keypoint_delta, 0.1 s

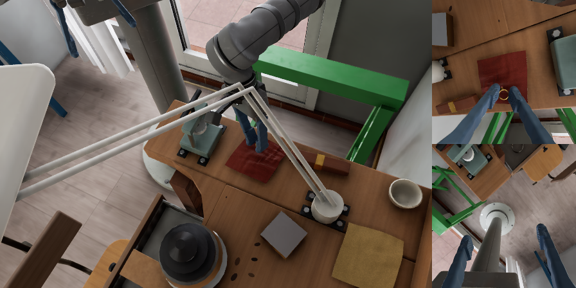R -304 490 553, 0 100 0, -84 0 -54, 124. L 17 695 381, 16 96 -25, -60 29 74, 18. Camera 731, -10 87 48, 99 11 0

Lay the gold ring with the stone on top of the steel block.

R500500500 L488501493517495487518494503
